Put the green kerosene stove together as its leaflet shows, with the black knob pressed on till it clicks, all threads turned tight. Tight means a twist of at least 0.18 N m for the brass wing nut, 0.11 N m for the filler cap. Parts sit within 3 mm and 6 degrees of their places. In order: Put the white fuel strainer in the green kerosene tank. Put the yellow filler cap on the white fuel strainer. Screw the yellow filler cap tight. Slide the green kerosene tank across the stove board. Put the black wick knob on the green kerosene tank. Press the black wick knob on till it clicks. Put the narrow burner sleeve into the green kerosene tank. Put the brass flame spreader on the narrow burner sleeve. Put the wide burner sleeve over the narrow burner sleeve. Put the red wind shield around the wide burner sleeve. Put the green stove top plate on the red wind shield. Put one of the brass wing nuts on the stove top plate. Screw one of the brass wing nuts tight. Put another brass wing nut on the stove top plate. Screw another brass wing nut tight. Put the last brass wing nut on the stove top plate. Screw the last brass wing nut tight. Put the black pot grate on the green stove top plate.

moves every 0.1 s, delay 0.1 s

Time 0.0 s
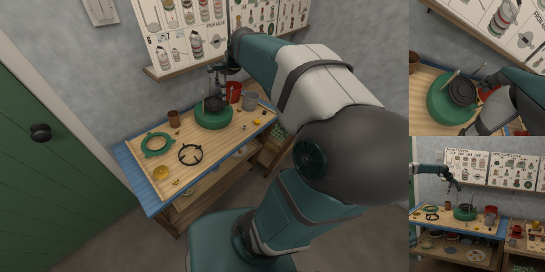C549 R514586389501600500484500599096t515488623i521606624m504606625e535533273

hold
R506504497500501500500
R516510492500503500500
R528516487500506500500
R538522482500509500500
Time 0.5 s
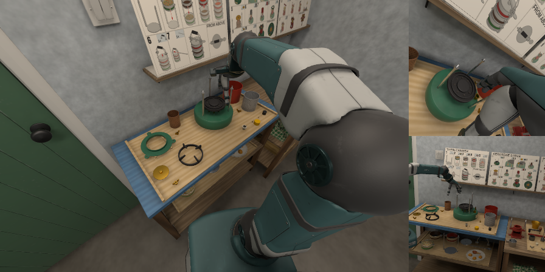C549 R520590386501600500489500599096t515488623i521606624m504606625e536533269

R545527479500511500500
R549529477500512500500
R550530477500513500500
R551530477500513499500
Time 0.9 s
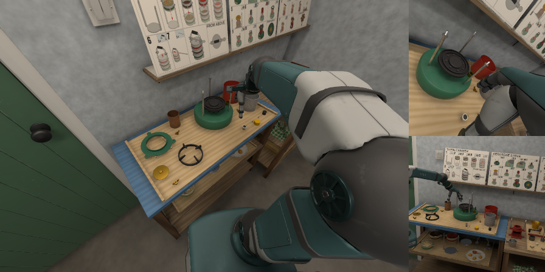C549 R539602377500600500506500600096t515488623i521606624m504606625e536534260

R552529477499513499500
R552529476499514499500
R552530476500515499500
R553530476500515499500
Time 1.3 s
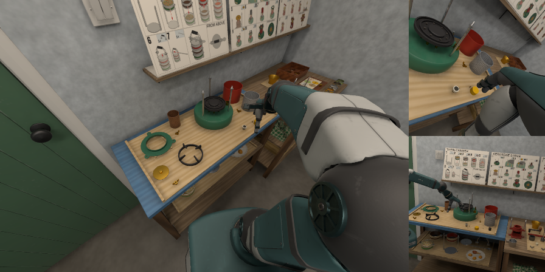C549 R559614367500600500526500596096t515488623i521606624m504606625e533534257

R551528477499515499500
R549527478499514499500
R541523480500512499500
R531517485500509499500
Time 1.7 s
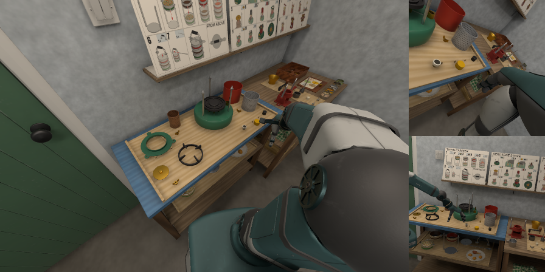C549 R577626359500600500545500589096t515488623i521606624m504606625e532534260

R520509491500505499500
R510504495
hold
hold
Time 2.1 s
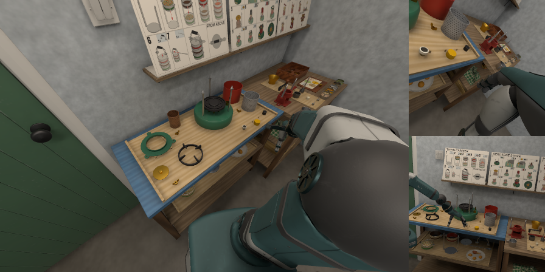C549 R582628356501600500549500587096t515488623i521606624m504606625e533534262

hold
hold
R501499500
R501496500e500496501
R500490500e500490501
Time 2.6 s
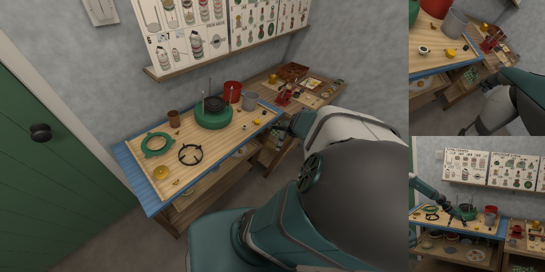C549 R582628356501600500549500587096t515488623i521606624m504606625e533534262

R500483500e500483501
R500478500e500479500
R500473500e499478498
R500474500e499478498
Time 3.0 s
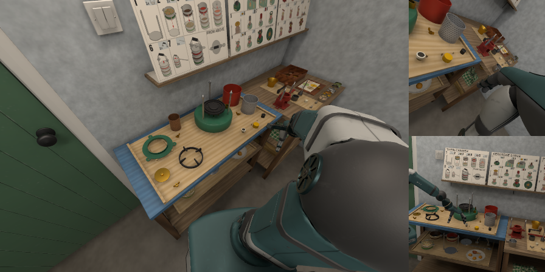C549 R582627356501600500549500587096t515488623i521606624m504606625e532534261

R500475500e500478499
R500478500e500478500
R500479500e500479501
R500479500e500479501
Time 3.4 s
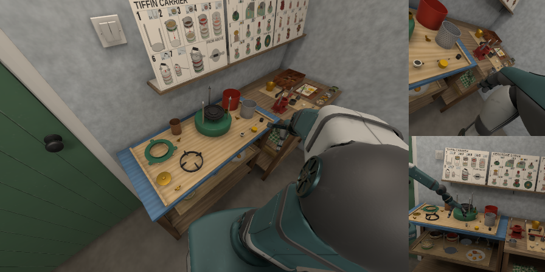C549 R582626356501600500549500587096t515488623i521606624m504606625e532534261

R500479500e500479501
R500480500e501479501
R500480500e501479501
R500479500e500479500
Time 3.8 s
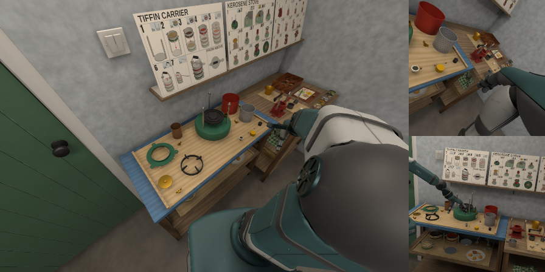C549 R582626356501600500549500587096t515488623i521606624m504606625e532534261

R500479500e500479501
R500480500e501478501
R500485500e502478504
R500491500e502485503
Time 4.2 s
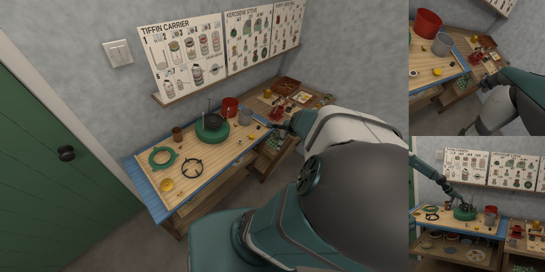C549 R582627356501600500549500587096t515488623i521606624m504606625e532534262

hold
hold
hold
hold
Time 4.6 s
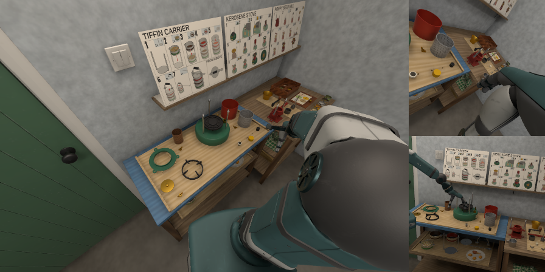C549 R582628356501600500549500587096t515488623i521606624m504606625e533534262

hold
B500500501
B500500504
B500500510
B500500517
B500500523
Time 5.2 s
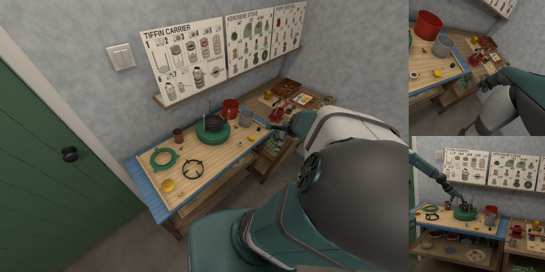C549 R582628356501600500549500587096t515488623i521606624m504606625e532534262

B500500528
B500500534
B500500539
B500500545
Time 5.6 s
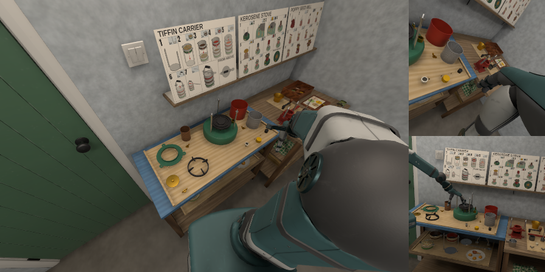C549 R582628356501600500549500587096t515488623i521606624m504606625e532534262

B500500550
B500500555
R499500500 B500500559
B500500564
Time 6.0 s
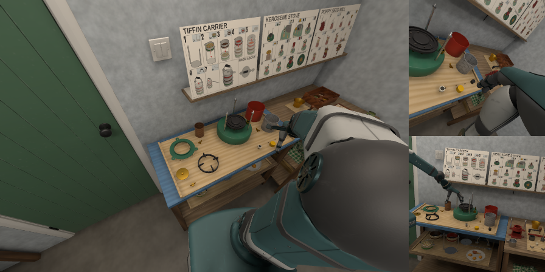C549 R582628356501600500549500587096t515488623i521606624m504606625e532534262

B500500568
B500500572
B500500575
B500500579
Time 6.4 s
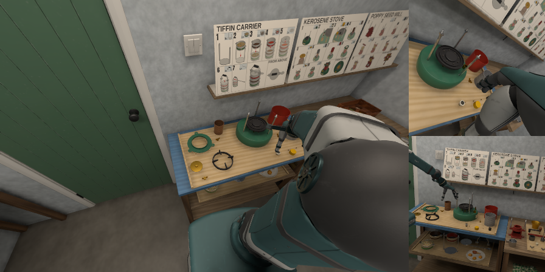C549 R582628356501600500549500587096t515488623i521606624m504606625e532534262

B500500581
B500500584
B500500584
R499499501 B500500586
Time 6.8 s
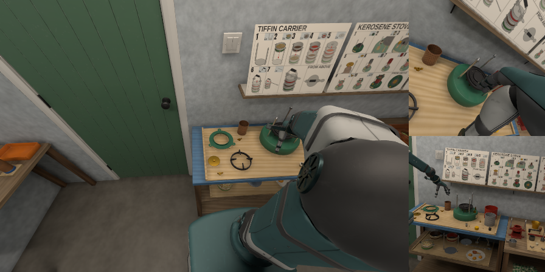C549 R582628356501600500549500587096t515488623i521606624m504606625e532534262

B500500588
B500500589
R500500500 B500500589
B500500589
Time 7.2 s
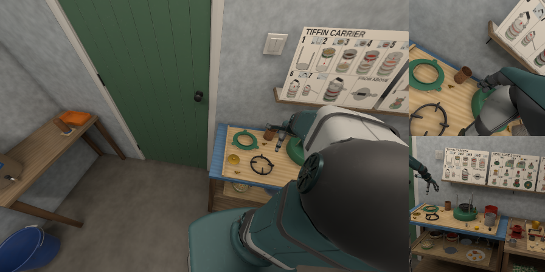C549 R582628357501600500548500587096t515488623i521606624m504606625e532534262

B500500589
B500500587
B500500586
B500500584
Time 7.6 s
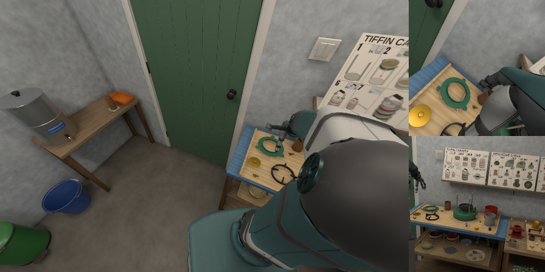C549 R582628357501600500548500587096t515488623i521606624m504606625e532534262

R500500500 B500500582
B500500578
B500500576
B500500573
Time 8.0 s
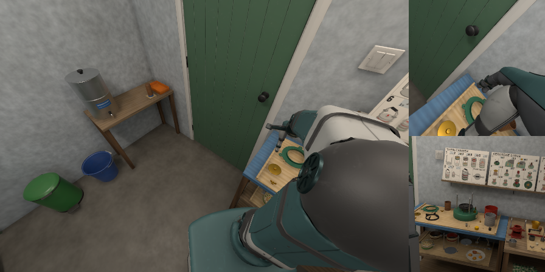C549 R582628357501600500549500587096t515488623i521606624m504606625e532534262

B500500569
R500500500 B500500564
B500500560
B500500555
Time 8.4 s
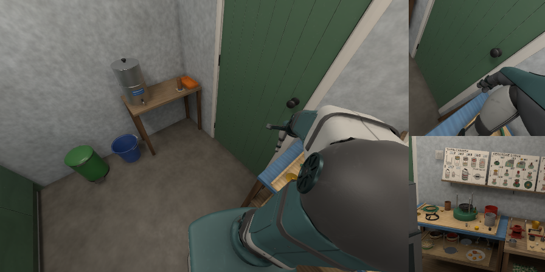C549 R582628356501600500549500587096t515488623i521606624m504606625e532534262

R500500500 B500500551
B500500546
B500500540
B500500534
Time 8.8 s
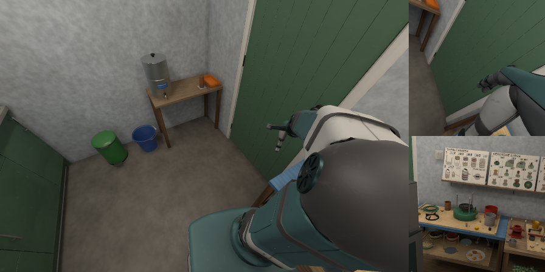C549 R582628356501600500549500587096t515488623i521606624m504606625e532534262

B500500529
B500500524
R501500500 B500500518
B500500511
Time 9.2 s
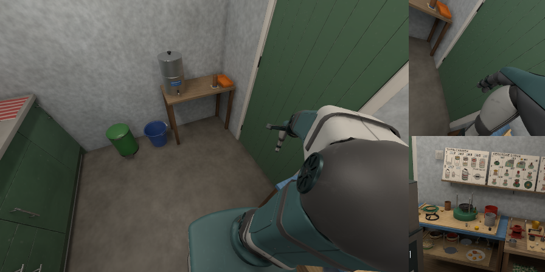C549 R582628356501600500549500587096t515488623i521606624m504606625e533534262

hold
B498500497
B493500486
B486500474
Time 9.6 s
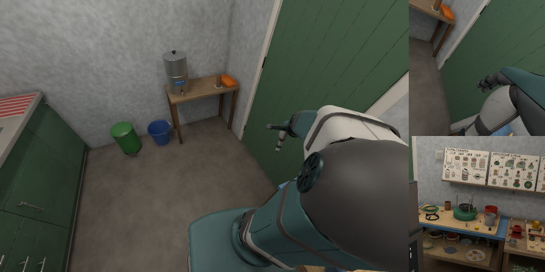C549 R582628356501600500549500587096t515488623i521606624m504606625e533534261

R501499498 B480501462
B475501452
B470502443
B466502435
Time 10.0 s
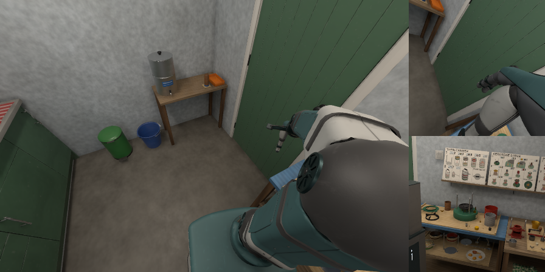C549 R582628356501600500549500587096t515488623i521606624m504606625e533534260

R501500499 B462502429
B459503424
B458503420
B458503420
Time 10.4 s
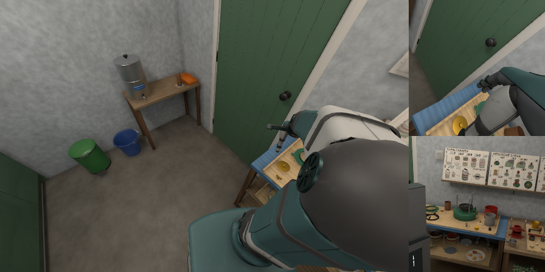C549 R583628356501600500549500587096t515488623i521606624m504606625e533534260

B458503422
B459503423
B461503427
B464503433
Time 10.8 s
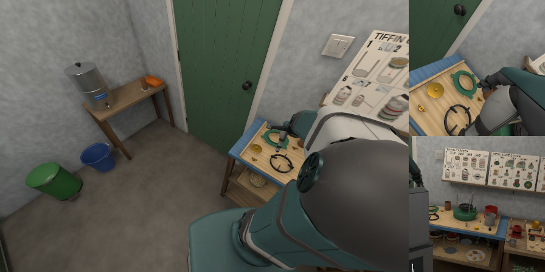C549 R582628356501600500549500587096t515488623i521606624m504606625e533534260

B468502441
B473502450
B478501460
R500500501 B484501471
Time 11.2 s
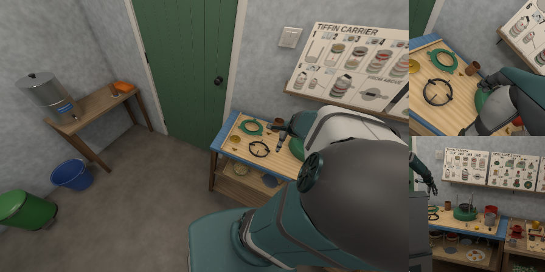C549 R582628356501600500549500587096t515488623i521606624m504606625e533534261

B490501482
hold
R499500501
hold
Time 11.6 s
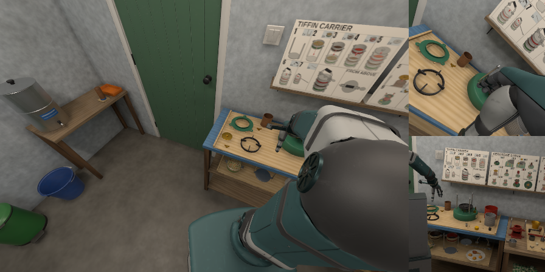C549 R582628357501600500549500587096t515488623i521606624m504606625e533534262

hold
B500500500
Rm500498500
Ri498500500m500481499
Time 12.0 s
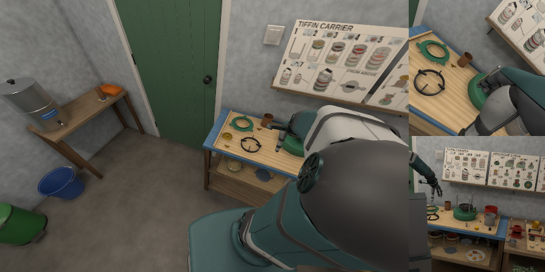C549 R582628356501600500549500587096t515488623i521606624m504606625e533534262

Ri496500500m500456485
Ri495500500m501444462
Rm502458456
Ri498500500m502481468
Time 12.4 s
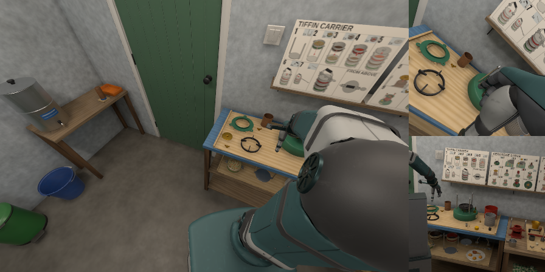C549 R582628356501600500549500587073t515488623i516605624m505548592e533534262

hold
Rm500499493
Rt500501500i499499500m500500495
R506504499501503501500t500511501i499489501
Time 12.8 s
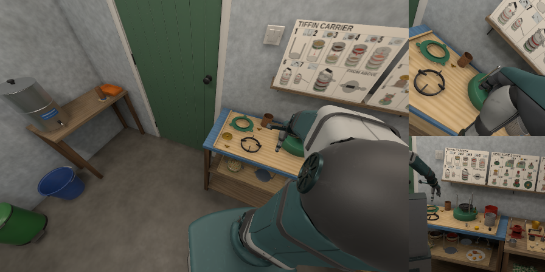C549 R582628356501600500549500587071t515488623i516605624m506543576e533534262

R514512498503509502500t500514501
R526521496505515504500t500515501i500485501
R536528494507520505500t500513500i500487500
R542533492509523505500t499513500i500487500
